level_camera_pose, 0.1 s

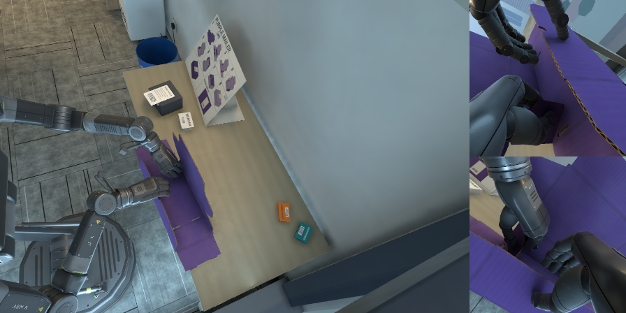R -138 1015 429, 39 89 23, 77 -45 46, 39, tips 15 17 125, 21 70 126, 4 70 125, -12 71 122, -28 73 109. L -99 1053 528, 39 91 13, -47 7 88, 0, tips 20 -52 118, 16 -62 125, 4 -57 124, -12 -51 120, -24 -54 109. Base. Camera 1862, 12 86 50, 99 -14 0
R466754357539589523577455546039t500500500i500500500m500500500r500500500l500500500 L475763382539591513453507588000t500500500i500500500m500500500r500500500l500500500 B500500500

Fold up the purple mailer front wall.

R461753355545585527573448544047t500495499i500504500m500504500r500504500l500504500 L474769383535593514453505588001t500481489i504524490m501509496r500501500l497499500
